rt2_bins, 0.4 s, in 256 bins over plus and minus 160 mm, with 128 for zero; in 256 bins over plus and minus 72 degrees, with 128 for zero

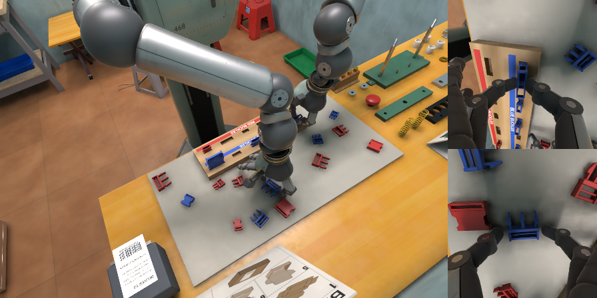R 593 -37 27, 0 0 -100, -97 -25 0, 51, tips 0 -35 145, 23 102 129, 0 34 146, -23 103 129. L 462 143 70, -26 -7 -96, 97 -2 -26, 5, tips 0 11 144, 23 -80 145, 0 -12 146, -23 -78 145. Base. Camera 841 -244 646, -56 20 -80, 48 87 -12

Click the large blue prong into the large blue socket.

0 128 128 127 128 128 128 150 128 128 128 128 128 128 128 128 128 128 128 128 124 126 123 130 119 129 255 128 128 128 128 128 128 128 128 128 128 128 128 128 128 128
